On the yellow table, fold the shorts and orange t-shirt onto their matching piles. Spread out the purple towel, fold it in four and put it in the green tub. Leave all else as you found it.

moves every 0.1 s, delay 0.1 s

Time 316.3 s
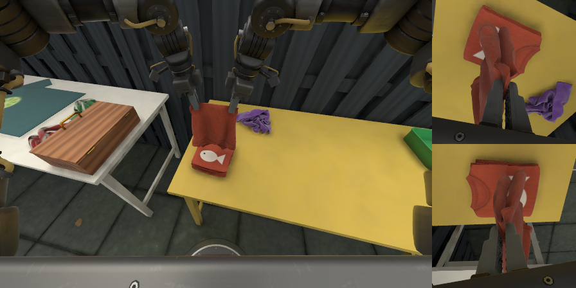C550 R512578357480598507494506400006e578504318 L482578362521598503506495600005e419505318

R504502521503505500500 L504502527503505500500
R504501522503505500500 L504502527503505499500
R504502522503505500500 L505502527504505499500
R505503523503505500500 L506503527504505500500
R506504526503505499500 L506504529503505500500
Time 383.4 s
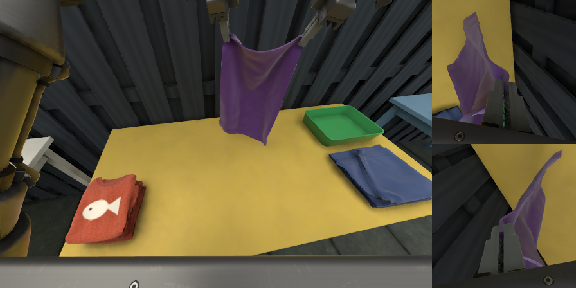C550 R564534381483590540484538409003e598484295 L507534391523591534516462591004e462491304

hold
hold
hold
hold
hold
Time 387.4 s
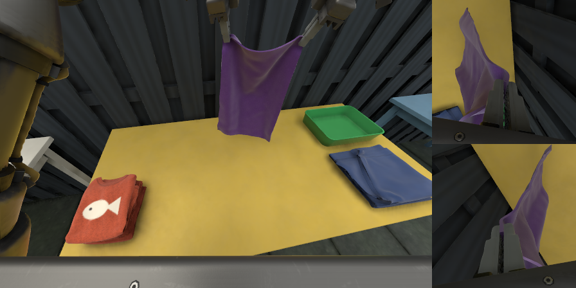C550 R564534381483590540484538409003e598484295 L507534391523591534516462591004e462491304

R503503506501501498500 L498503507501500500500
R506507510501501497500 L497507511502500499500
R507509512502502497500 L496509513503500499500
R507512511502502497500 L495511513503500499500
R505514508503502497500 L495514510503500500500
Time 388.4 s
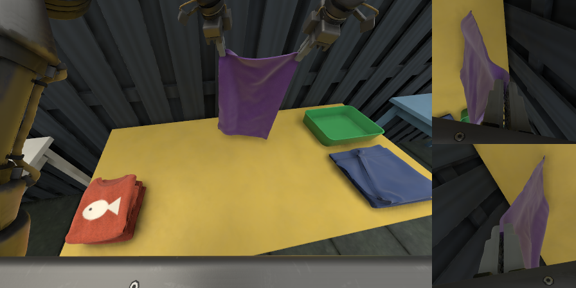C550 R567546384490589545485544411003e602490298 L504547395524589539515457589004e455493308

R496522482 L496521481501500500500
R496521482 L496521481501500500500
R497521481501500500500 L497520481
R497520480 L497519480
R496519479 L496518479
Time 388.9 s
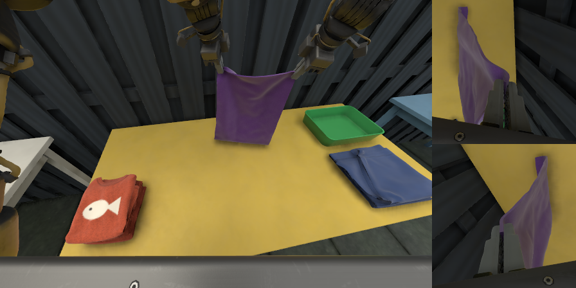C550 R565557375490588547485545412003e611494296 L503557386525588540515455588004e444490309

R496518479 L496518479501500500500
R496519479 L496519479
R497519479 L497520479
R497520479501500500500e508504496 L496520479
R497520479 L497520479
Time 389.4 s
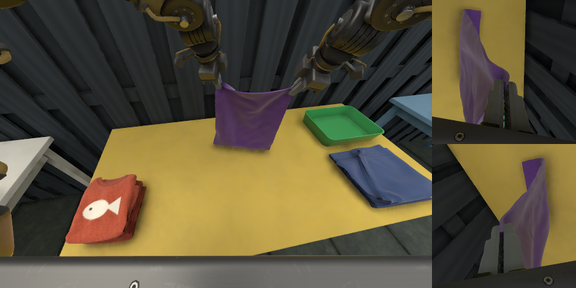C550 R564567365490588547485545412003e617498294 L501567376525588541515455588004e436490309

R496519480 L497519480
R496519480 L496519480
R496520480 L496520480501501500500e494500500
R497520479 L496520480
R497519479 L496519479
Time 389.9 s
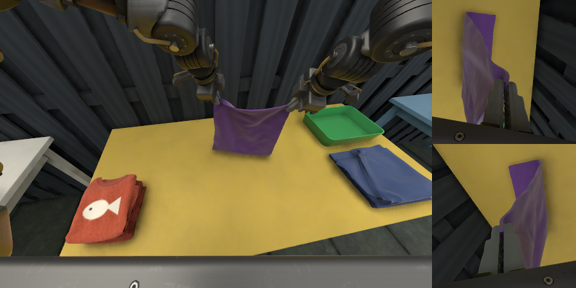C550 R562577355490587548485546412003e620500294 L500577366525587542515454587004e432490309

R497519479501500500500 L496519479
R496519480 L496519479500500500500
R496519481 L496519480
R496518481 L497518481
R497517482e496501504 L497517482
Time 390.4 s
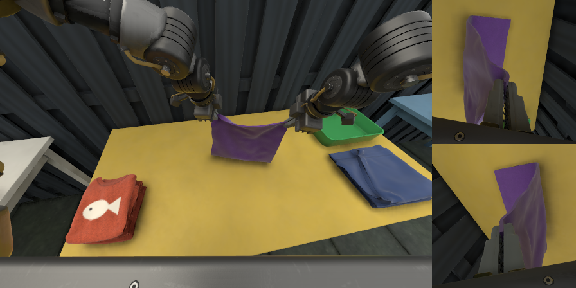C550 R560586345490587548485547413003e621503295 L498586356525587542515454587004e430492311

R497516483 L497516483501500500500
R497513485 L497513486e504501501
R498511487 L498511488
R499508491 L499508491
R499506494 L499507493
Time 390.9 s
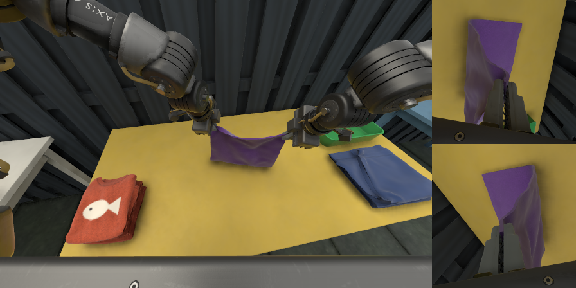C550 R559593338490587548485547413003e619504298 L497593349525587543515453587004e431493312

R499503497
hold
hold
hold
R500500500501500500500
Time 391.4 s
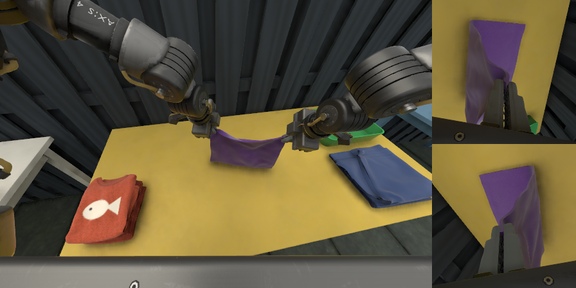C550 R559594337490587548485546413003e619505299 L496594348525587542515453587004e431494312

hold
hold
R500499500
hold
hold
L500500499
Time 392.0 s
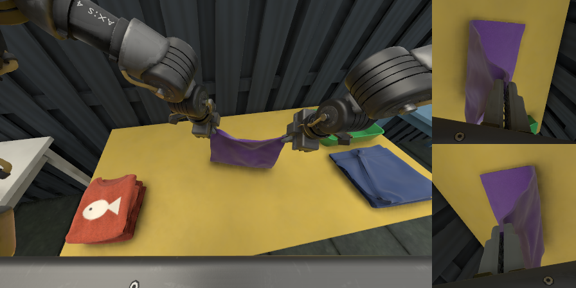C550 R559594337490587549485547413003e619505299 L496594348525587542515453587004e431494312

hold
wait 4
R500500501 L499499501 B499500500
R499500503 L499499503 B498500499
R499500504 L499500504 B497500498
R499499505 L499500505 B495500498
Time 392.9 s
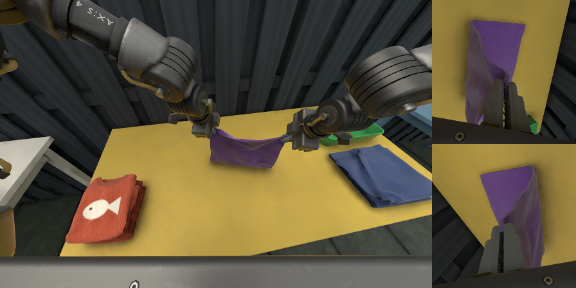C550 R559594337490587549485547413003e619505299 L496594348525587542515453587004e431494312

R499500506 L499500506 B494500497
R498499508 L499499507 B493500496
R498499510 L498499508501499500500 B492500496
R497499512500499500500 L497500510 B490500496
R497500513 L496500511 B489500495
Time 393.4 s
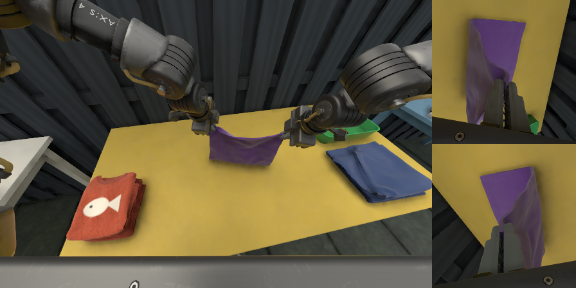C550 R558594341490587548485547413003e618506300 L495594351525587543514453587004e430495313

R496500514501499500500 L496500512 B489500495
R496500515501499500500 L495499513500499500500 B488500495
R495500517 L494500515 B487500494
R495499517500499500500 L494500515500499500500e497502501 B486500493
R494499517 L494499515501499500500 B485500493
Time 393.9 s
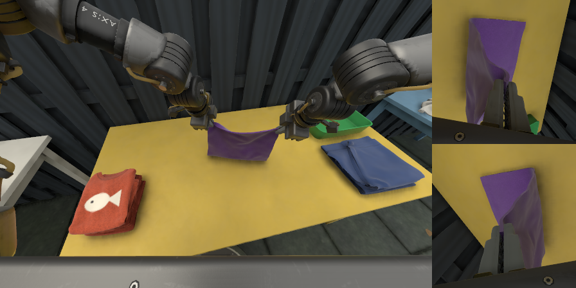C550 R556594348490587548487547413003e617508302 L493594357524587543513453587004e428497314

R494499519501499500500 L494499515501499500500 B484500493
R493499520501498500500e493501506 L493499516500498500500 B484500493
R493500520 L492500517 B484500493
R493500521 L492500519500498500500 B484500492
R493500522501499500500 L492500519 B483500492
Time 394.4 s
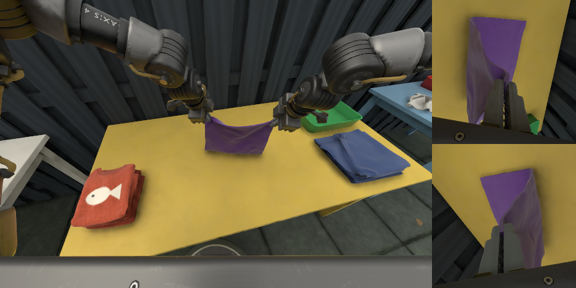C550 R553594358489587548489547412003e614509306 L490594365523587543511453588004e426499315

R492499522501498500500 L492499518501499500500 B483500492
R492499521 L491499517501499500500 B483500492
R491499521500498501500 L491499518501498500500 B483500492
R491500522 L491500518500498500500e500503502 B483500492
R491500522501498500500 L491500518500498500500 B483500492
